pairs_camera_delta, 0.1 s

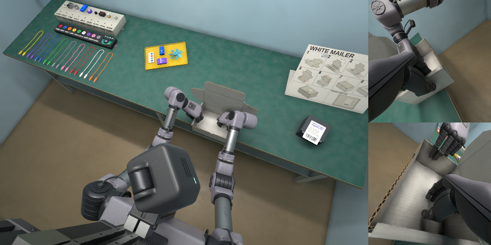R 234 26 1149, 13 39 91, -79 -52 33, 30, tips 15 24 124, 22 69 126, 5 69 125, -11 40 67, -27 37 60. L 66 -17 1136, 19 41 89, -89 -31 33, 9, tips 15 -34 124, 21 -58 125, 5 -58 126, -11 -40 66, -27 -38 59. Base. Camera 1109, -10 -38 -92

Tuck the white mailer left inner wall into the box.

R: position x=+2 y=+10 z=+11 rotation rx=-0.8 ry=+1.2 rz=-0.2 grip=+5 thumb thumb_x=+0 thumb_y=+0 thumb_z=+0 index index_x=+1 index_y=+9 index_z=+2 middle middle_x=+0 middle_y=+0 middle_z=+0 ring ring_x=+0 ring_y=+0 ring_z=+0 little little_x=+0 little_y=+0 little_z=+0 | L: position x=-2 y=+2 z=+3 rotation rx=+0.0 ry=+0.1 rz=-0.1 grip=-4 thumb thumb_x=+0 thumb_y=-3 thumb_z=+0 index index_x=+0 index_y=+4 index_z=+0 middle middle_x=+0 middle_y=+0 middle_z=+0 ring ring_x=+0 ring_y=+0 ring_z=+0 little little_x=+0 little_y=+0 little_z=-1 | base forward=+0 left=+0 turn_left=+0.0
